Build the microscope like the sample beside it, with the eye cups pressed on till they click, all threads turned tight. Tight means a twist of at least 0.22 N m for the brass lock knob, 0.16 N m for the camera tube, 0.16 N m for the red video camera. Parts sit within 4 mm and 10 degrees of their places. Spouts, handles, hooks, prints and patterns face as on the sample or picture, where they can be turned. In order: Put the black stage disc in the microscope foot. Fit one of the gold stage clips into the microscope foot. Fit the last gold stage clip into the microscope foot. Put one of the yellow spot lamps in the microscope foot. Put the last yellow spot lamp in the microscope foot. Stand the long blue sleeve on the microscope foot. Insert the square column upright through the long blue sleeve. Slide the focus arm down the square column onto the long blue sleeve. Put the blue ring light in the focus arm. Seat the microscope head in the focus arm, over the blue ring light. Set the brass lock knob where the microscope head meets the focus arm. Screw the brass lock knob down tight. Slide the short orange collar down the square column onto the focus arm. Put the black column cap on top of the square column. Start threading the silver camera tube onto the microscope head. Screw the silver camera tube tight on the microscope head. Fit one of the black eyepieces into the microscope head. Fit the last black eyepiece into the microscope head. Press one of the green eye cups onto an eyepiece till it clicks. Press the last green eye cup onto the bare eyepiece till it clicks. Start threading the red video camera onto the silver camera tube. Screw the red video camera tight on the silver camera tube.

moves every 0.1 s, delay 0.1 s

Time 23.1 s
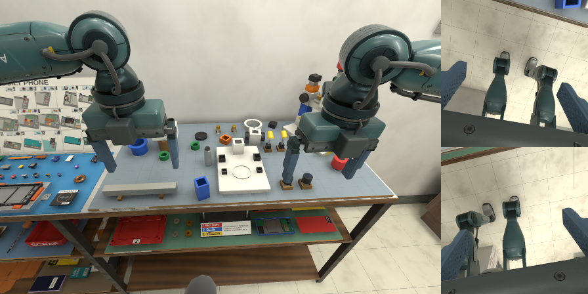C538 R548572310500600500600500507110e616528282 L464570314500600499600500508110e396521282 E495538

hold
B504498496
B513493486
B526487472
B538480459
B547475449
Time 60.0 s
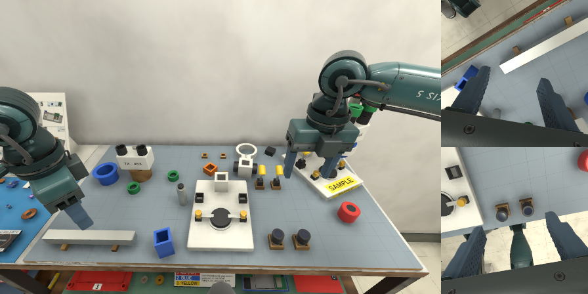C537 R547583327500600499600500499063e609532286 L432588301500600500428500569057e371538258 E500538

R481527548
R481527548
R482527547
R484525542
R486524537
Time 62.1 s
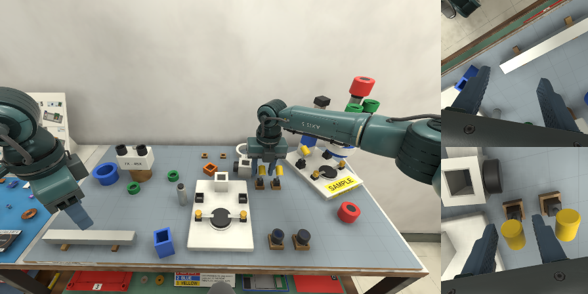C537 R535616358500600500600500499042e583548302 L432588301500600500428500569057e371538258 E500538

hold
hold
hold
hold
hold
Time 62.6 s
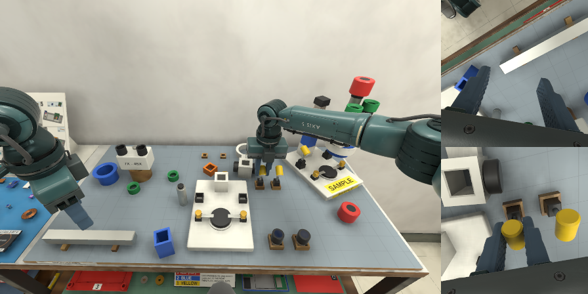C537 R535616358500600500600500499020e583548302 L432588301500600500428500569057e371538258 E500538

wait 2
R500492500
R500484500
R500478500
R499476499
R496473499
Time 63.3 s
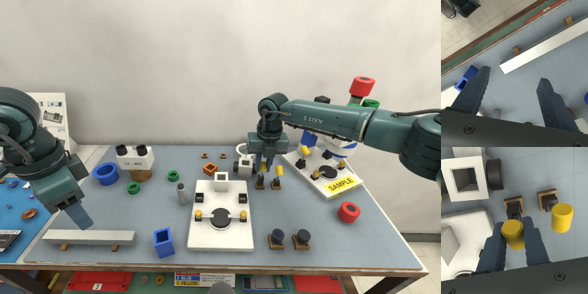C537 R535609358500600500600500499020e583544302 L432588301500600500428500569057e371538258 E500538

R491471497
R480473492
R469477488
R458483484
R451490481
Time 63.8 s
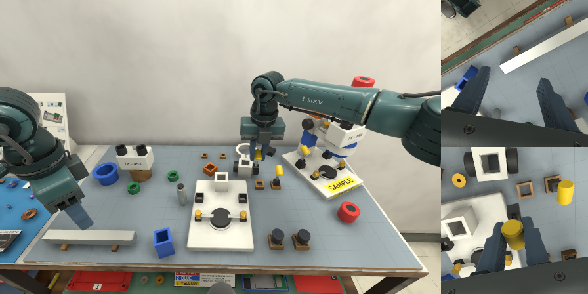C537 R525596355500600500600500499020e578538304 L432588301500600500428500569057e371538258 E500538

R447495479e468493506
R447496479
R447497479
R447500480500500501500
R455511483
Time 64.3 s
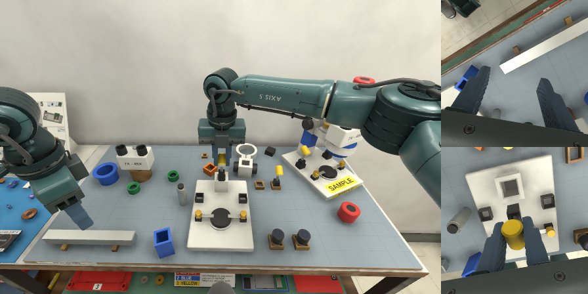C537 R497593344501600500600499499020e559536306 L432588301500600500428500569057e371538258 E500538

R466520487
R481522493
R492518497
R499510499
R500503500
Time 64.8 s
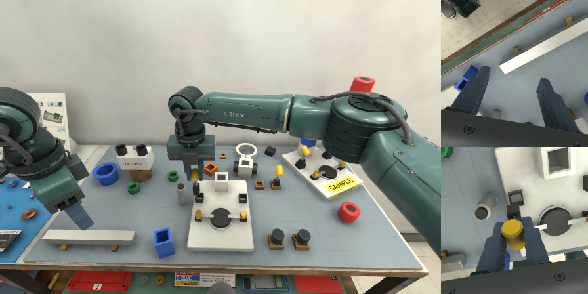C537 R485602339500600500600500499020e551541306 L432588301500600500428500569057e371538258 E500538

hold
hold
R503504502500501500500
R505508505501502499500
R504510505
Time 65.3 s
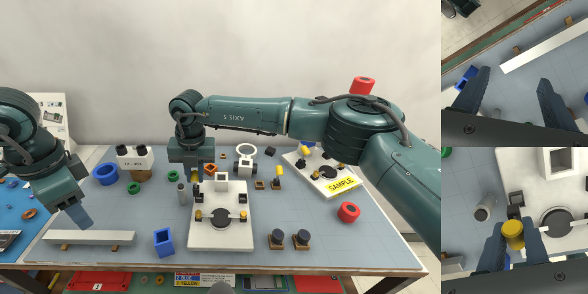C537 R485604340500600500600500498020e551542306 L432588301500600500428500569057e371538258 E500538

R501509502
R500508500
R500507500
R500507500
R500509500
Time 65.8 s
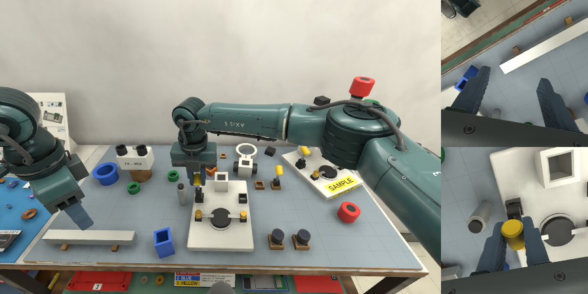C537 R486608341501600501600499497020e551544306 L432588301500600500428500569057e371538258 E500538

R500510500
R500511500
R500512500
R500511499
R500509499
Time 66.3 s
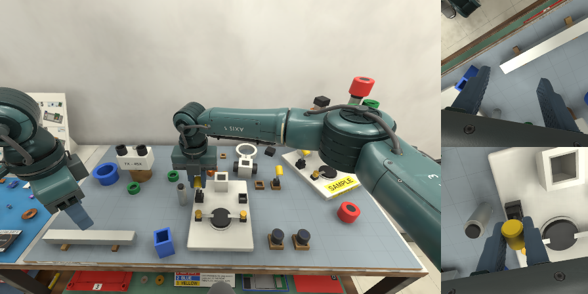C537 R486611341501600501600499497020e551545306 L432588301500600500428500569057e371538258 E500538

hold
hold
R500504500
R500502500499500500510
R500501499
hold
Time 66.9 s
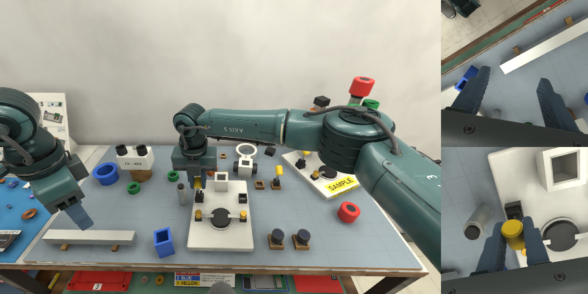C537 R486611341501600500600499497029e551545306 L432588301500600500428500569057e371538258 E500538

R500499500
hold
hold
hold
R500491500
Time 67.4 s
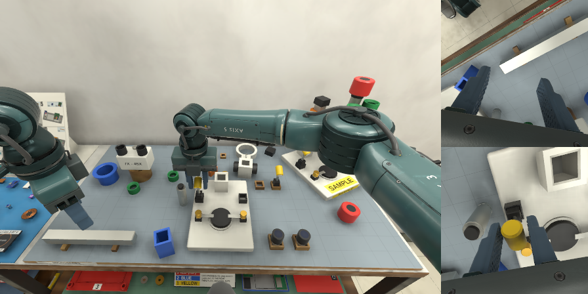C537 R486611341501600500600499497030e551545306 L432588301500600500428500569057e371538258 E500538

R500482500
R501473500
R505470501500500500512
R520477506
R537488511
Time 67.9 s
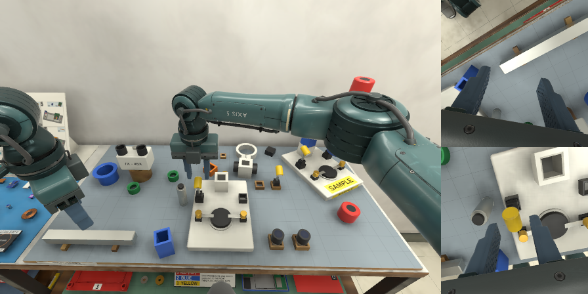C537 R490599342501600501600499497042e555539306 L432588301500600500428500569057e371538258 E500538

R547497514500499500500
R550501514
R551503514500499500500
R552503514
R552503515
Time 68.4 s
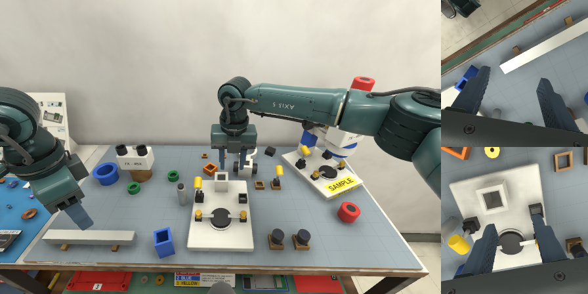C537 R516599349500600501600500498042e575539304 L432588301500600500428500569057e371538258 E500538

R551503515499499500500
R550503515
R550503514
R545504512
R538505511e517498491
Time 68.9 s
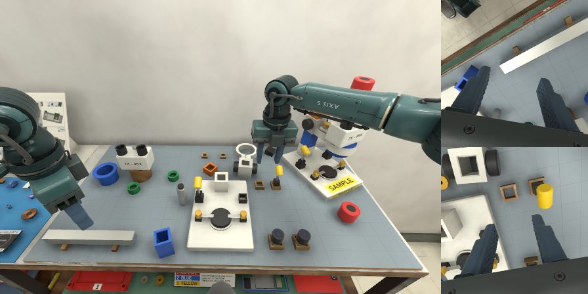C537 R542600356500600500600500499042e590541300 L432588301500600500428500569057e371538258 E500538

R526507508e510500495
R513508504500499500500
R505506501
hold
hold
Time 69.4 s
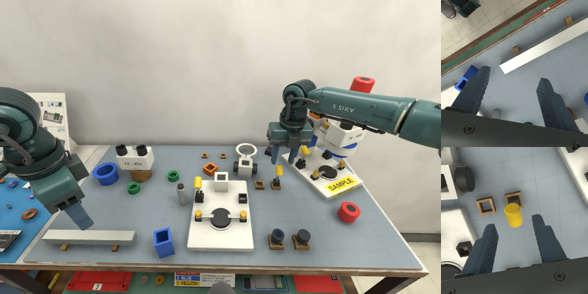C537 R549603358500600500600500500042e593541298 L432588301500600500428500569057e371538258 E500538

hold
R500500500
R500505500500501500500
R499513500500502500500
R499521500500502500500
R499526500
R500524499500501500500
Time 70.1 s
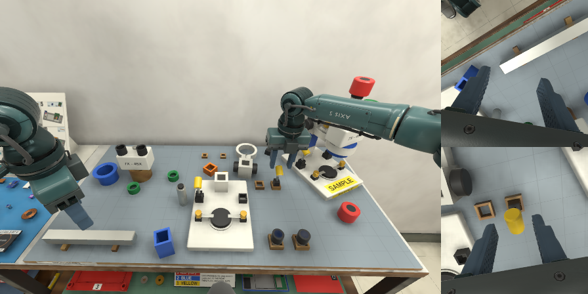C537 R549611358500600500600500498042e592545299 L432588301500600500428500569057e371538258 E500538

R500518499
R500510500
hold
hold
R500499500500500500470
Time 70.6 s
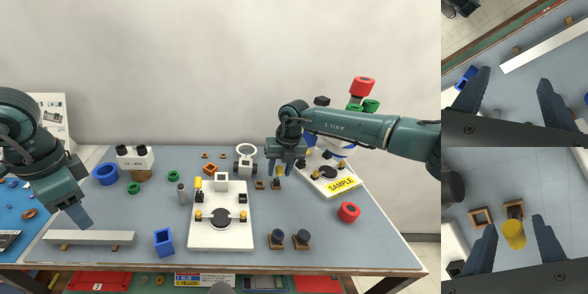C537 R549616358500600500600500497042e592547299 L432588301500600500428500569057e371538258 E500538

hold
R500500500
hold
hold
hold
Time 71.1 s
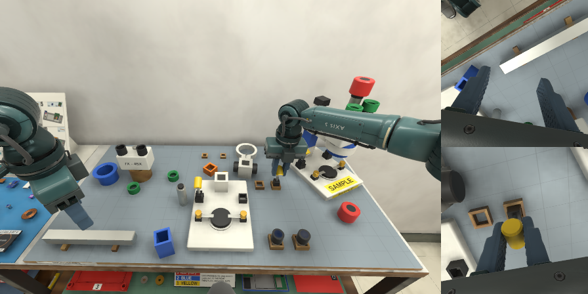C537 R549616358500600500600500497020e592547299 L432588301500600500428500569057e371538258 E500538

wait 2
R500493500
R500485500
R498477499
R493476496
R479479488
R465484479
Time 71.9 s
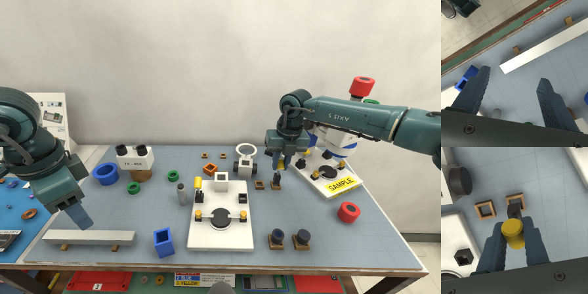C537 R547607357500600500600500497020e592543299 L432588301500600500428500569057e371538258 E500538

R456486474
R454489473500500500500
R458491475
R464493478e485492505
R474498484
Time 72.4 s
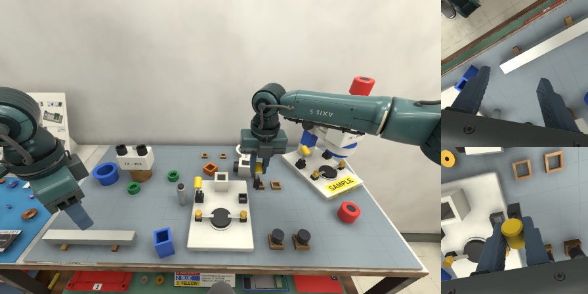C537 R525600344500600500600500497020e585539302 L432588301500600500428500569057e371538258 E500538

R485503491
R494503496
R498501499
hold
hold
R500506499
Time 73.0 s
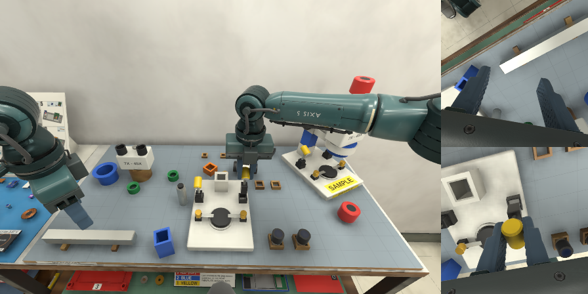C537 R519601340500600500600500497020e582538302 L432588301500600500428500569057e371538258 E500538

R499511499
R499512499
R500510500
R500509500
R500509500
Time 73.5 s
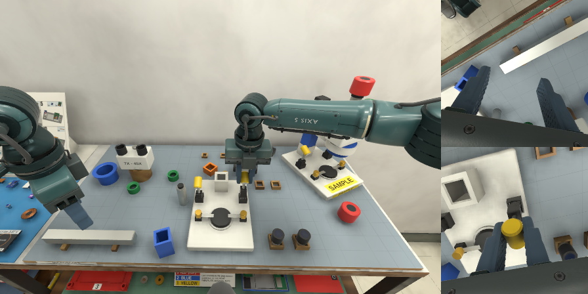C537 R519606340500600500600500497020e582541303 L432588301500600500428500569057e371538258 E500538

R500508500
R500509500
R500510500
R500511500
R500511500
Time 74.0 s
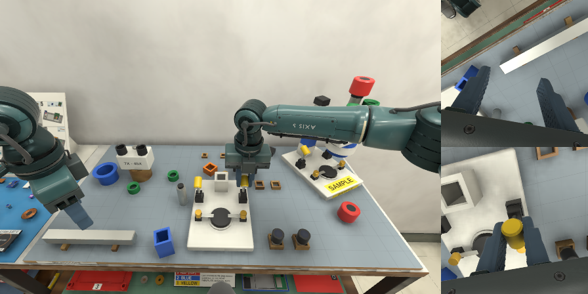C537 R519609340500600500600500497020e582543303 L432588301500600500428500569057e371538258 E500538

R500511500
hold
hold
hold
R500505500
R500502500500500500510
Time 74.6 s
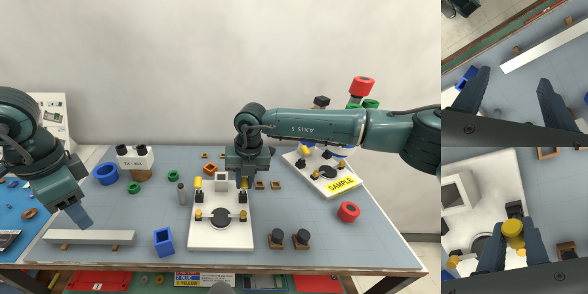C537 R519610340500600500600500497020e582543303 L432588301500600500428500569057e371538258 E500538

hold
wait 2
R500499500
hold
hold
R500492500 L506503500500502501500
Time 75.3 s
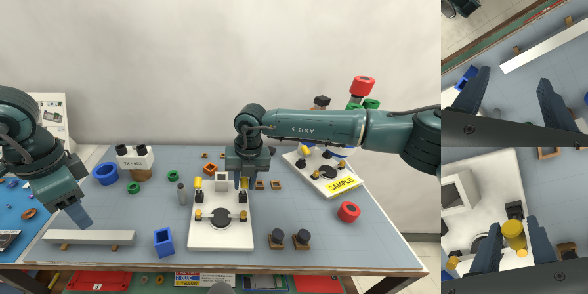C537 R519611340500600500600500497030e582543303 L432588301500600500428500569057e371538258 E500538

R500483500 L514507501499505502500
R501474500500501500500 L525513502498508503500
R503471498500503500538 L533517503498511504500
R514473489500510500500 L539519503498513505500
R527479480500519501500 L542520503497513505500
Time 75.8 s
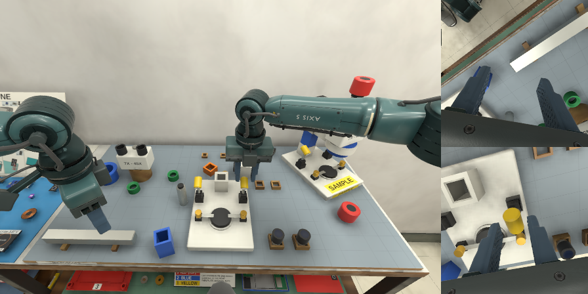C537 R520599339500600500600500494040e586537301 L444594302495600498438498579057e381538274 E500538

R537486473500526501500 L543520503496513505500e542499547
R540490470499529500500 L542521503496514505500e545501543
R540492470499530500500 L535519503497512504500
R540493470499530500500e539493470 L528518502498509503500
R540492469499530500500 L518515501499506502500
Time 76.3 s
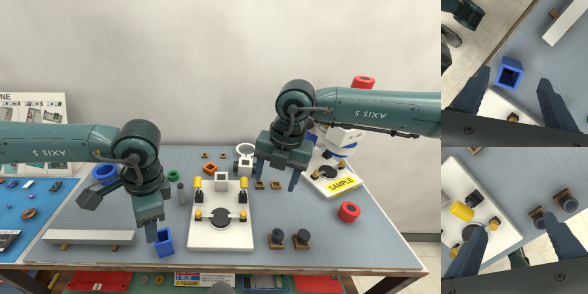C537 R539593324499600501585501447068e607534288 L465605303485599494458500591057e401540294 E500538

R541492469499530500500 L509512501
R540492470499530500500 L503507501
R539492471500529500500
R536493473500526500500 L500500500
R530494477499522499500
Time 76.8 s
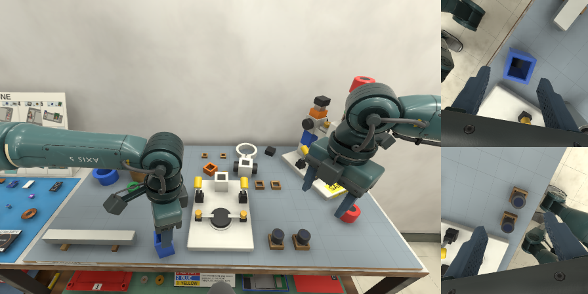C537 R560589308499600501545502411068e625535266 L469609304484598494462500592057e404542296 E500538

R521496484499516499500
R514497490499510500500
R507499495499505500500
hold
hold
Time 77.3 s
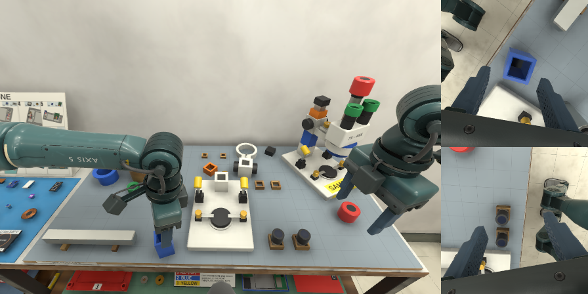C537 R568587301499600500525500403068e629536258 L469609304484599494462500592057e404542297 E500538

L498506501499502500500
L496512502499504500500
L495519502499506500500
L495522502499505500500
L495522501499503500500
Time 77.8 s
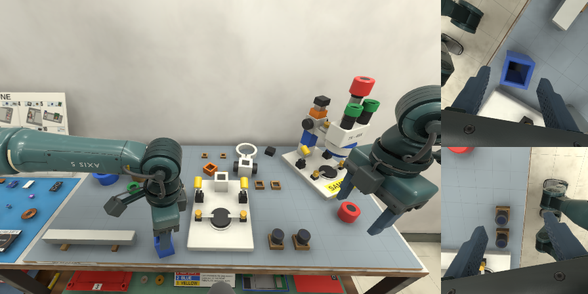C537 R568587301500600500525500403068e629536259 L467615305484598493467501595057e403545296 E500538

L496519500
L497514499
L498509500
L499504500
hold
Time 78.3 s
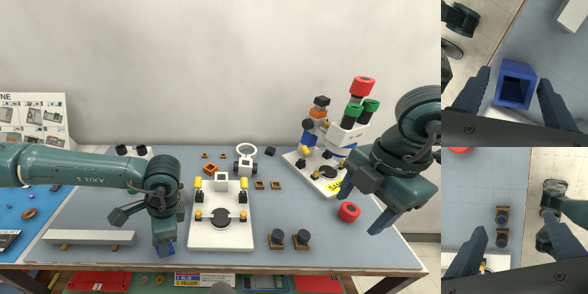C537 R568587301500600500525500403068e629536259 L465622305483598493469502595057e403549296 E500538

hold
L500500500500500500471
hold
hold
hold
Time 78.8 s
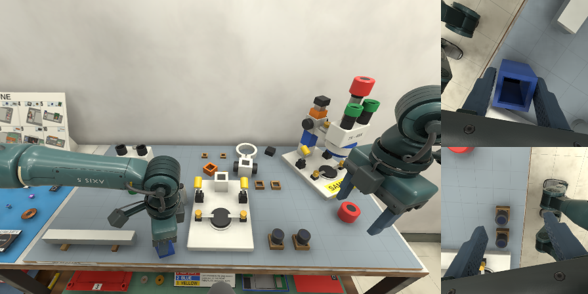C537 R568587301500600500525500403068e629536259 L465623304483598493469502595038e403549296 E500538

hold
hold
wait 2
L500492500
L500484500
L501478500
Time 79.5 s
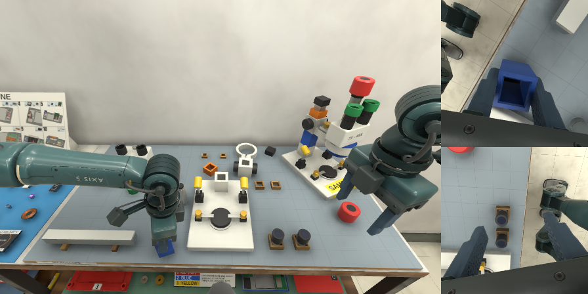C537 R568587301500600500525500403068e629536259 L465619305483598493469501595037e402547295 E500538

L502475500500498500500
L505471501500495500500
L510469503501490499500
L519470506501481499500
L528474510501473498500
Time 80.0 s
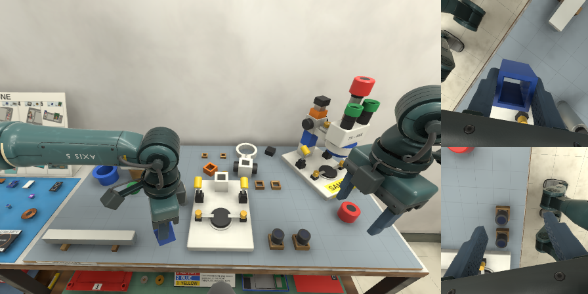C537 R568587302500600500525500403068e629536259 L470605306486599492454501589037e404541297 E500538

L533479516501469499500e526489513
L534484524501467499500e529490513
L533486534501467499500
L531487541501469499500
L528488546500472499500
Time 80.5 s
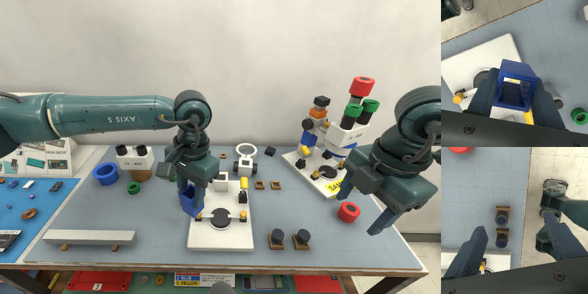C537 R568587301500600500525500403068e629536259 L487596321493599486412501548037e420537303 E500538

L525490549500476500500
L523492551500478500500
L521495549500478500500
L518507542500481500500
L513518533500487501500
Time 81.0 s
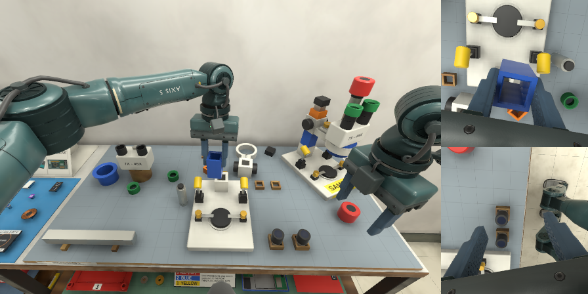C537 R568587301500600500525500403068e629536259 L499593345500598482400501509037e442538307 E500538

L507521519500493501500
L502518508
L499511502
hold
L500500500500500500500
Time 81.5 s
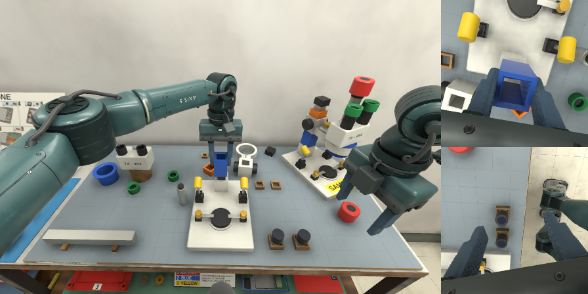C537 R568587301500600500525500403068e629536259 L501601350500598482400500502037e448542307 E500538

L500500500
L500501500
L501504500
L501508500
L501510500499500500500
L501509500
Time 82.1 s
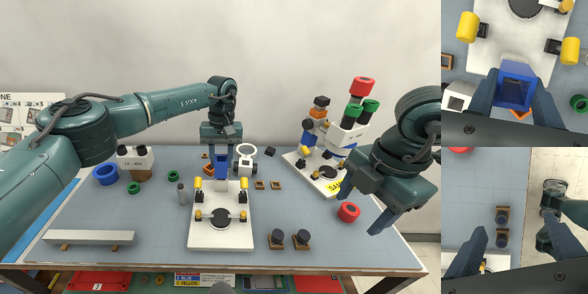C537 R568587301500600500525500403068e629536259 L502604350500598481400501502037e449543307 E500538

L501507500
L500506500
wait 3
L500500500
hold
hold
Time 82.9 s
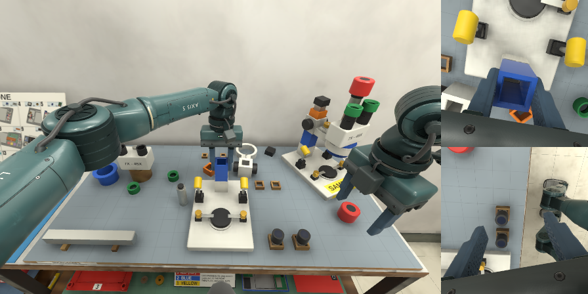C537 R568587301500600500525500403068e629536259 L502605350500598481400501502037e450544307 E500538

hold
L500500500500500500510
L500500500500500500509
hold
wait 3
L500492501
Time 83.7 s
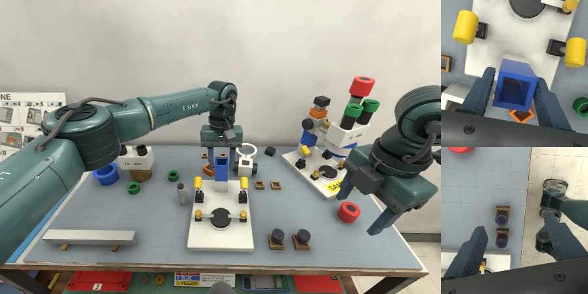C537 R568587301500600500525500403068e629536259 L502605350500598481400501502046e450544307 E500538

L500484502
L500474503
L499468502
L494464500500504501500
L487467495501509502500
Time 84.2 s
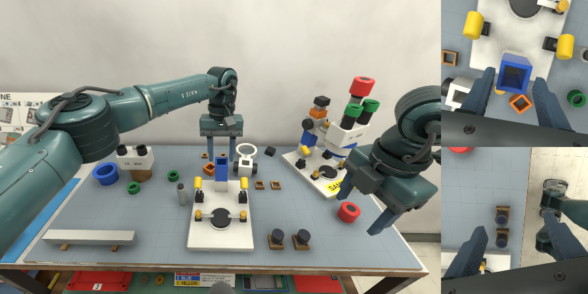C537 R568587301500600500525500403068e629536259 L502594351500598481400500502046e450537307 E500538

L474484485501518505500
L462503476500526507500
L457515471499529508500
L457519470498530508500
L458521470497530508500
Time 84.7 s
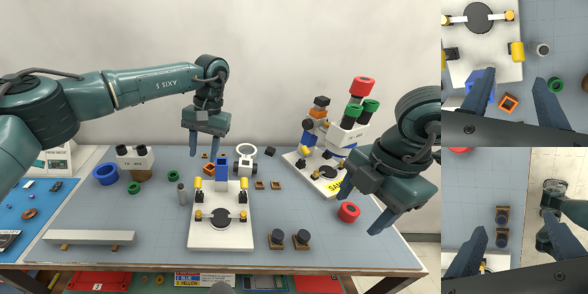C537 R568587301500600500525500403068e629536259 L485591341483598486409491541046e430534305 E500538

L457522471496529509500
L457522471494528510500
L458521471493528510500
L458520470492528510500e475496490
L458519470491527511500e479490490
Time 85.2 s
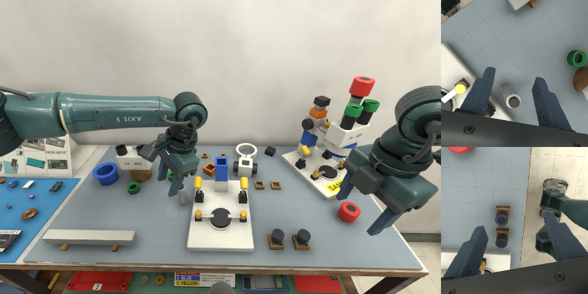C537 R568587301499600500525500403068e629536259 L462602325462592493446484583046e414535301 E500538

L458519471490527511500e482495491
L459520472489526511500e481502491
L463519475489522510500e483505492
R500500500 L470517479490518509500e490506495
L480515486493512506500
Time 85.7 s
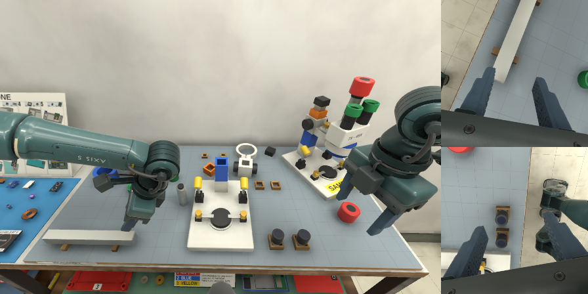C537 R568587301500600500525500403068e629536259 L441612311443582499491495600046e405535296 E500538

L490513493497506503500
hold
L500502499
hold
L500500500
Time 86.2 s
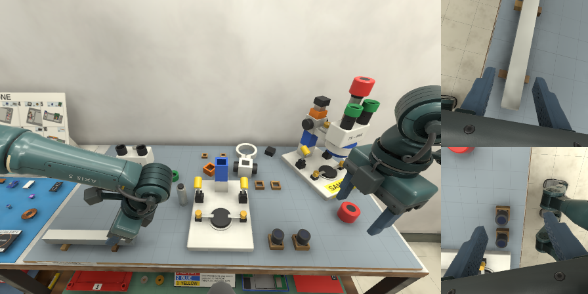C537 R568587302500600500525500403068e629536259 L437616308440580500500500600046e404537296 E500538

L499501501
L495506502499500500500
L490512503499501500500
L485517503
L483520503499501500500
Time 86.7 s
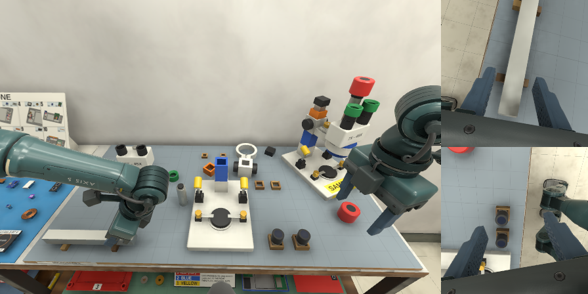C537 R568587302500600500525500403068e629536259 L433621309440580500501501600046e402539295 E500538

L483520502
L485519500
L489514500
L493510500
L497505500
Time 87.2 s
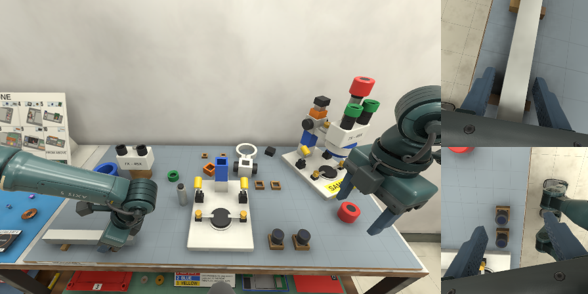C537 R568587302500600500525500403068e629536259 L426630309440580500501501600046e399543293 E500538

hold
hold
L500500500500500500469
hold
hold
hold
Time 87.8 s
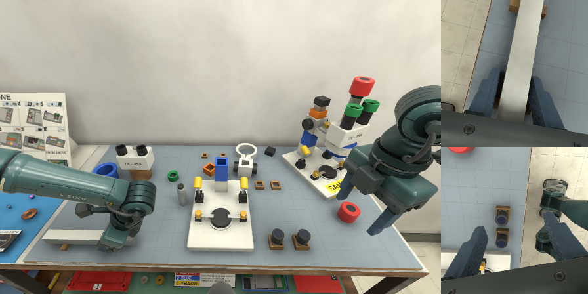C537 R568587302500600500525500403068e629536259 L426630309440580500501501600026e399543293 E500538

hold
hold
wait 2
L500492500
L501483501500500499500
L506474503501500496500
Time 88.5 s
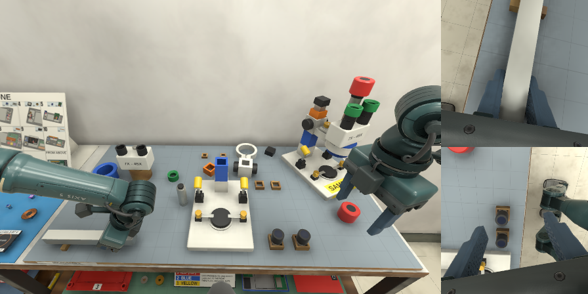C537 R568587301500600500525500403068e629536259 L426628309440580500501501600025e398542292 E500538

L513468505500500491500
L525463509500500483500
L535461514499500476500
L539460516499500473500e486483485
L540459516500500472500
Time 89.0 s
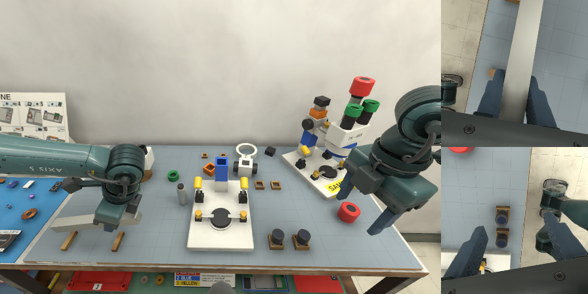C537 R568587302500600500525500403068e629536259 L438610314466594499501501600025e391533285 E500538

L540458516500500472500
L540458516500500472500
L541457517500500472500
L540457516500500472500
L540455516500500471500
